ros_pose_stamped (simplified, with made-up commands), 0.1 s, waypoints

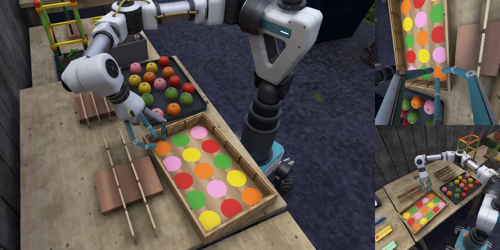R 568 -71 86, -33 24 -91, 57 -72 -40, 24, tips 0 -19 199, 16 9 200, -16 9 200. Base. Camera 908 401 736, -50 -50 -71, -71 70 1
pose: {position: {x: 0.5680, y: -0.0715, z: 0.0858}, orientation: {x: -0.919, y: -0.333, z: 0.118, w: 0.174}}
gripper: {position: 0.0245}
thumb: {thumb_x: 0.0000, thumb_y: -0.0186, thumb_z: 0.1994}
index: {index_x: 0.0161, index_y: 0.0094, index_z: 0.1998}
middle: {middle_x: -0.0161, middle_y: 0.0094, middle_z: 0.1998}
base: {forward: 0.0000, left: 0.0000, turn_left: 0.000}

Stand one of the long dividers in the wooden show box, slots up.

pose: {position: {x: 0.6457, y: -0.0499, z: 0.1058}, orientation: {x: -0.862, y: -0.504, z: 0.024, w: 0.057}}
gripper: {position: 0.0246}
thumb: {thumb_x: 0.0000, thumb_y: -0.0183, thumb_z: 0.1999}
index: {index_x: 0.0164, index_y: 0.0096, index_z: 0.1999}
middle: {middle_x: -0.0164, middle_y: 0.0096, middle_z: 0.1999}
base: {forward: 0.0001, left: -0.0003, turn_left: 0.001}
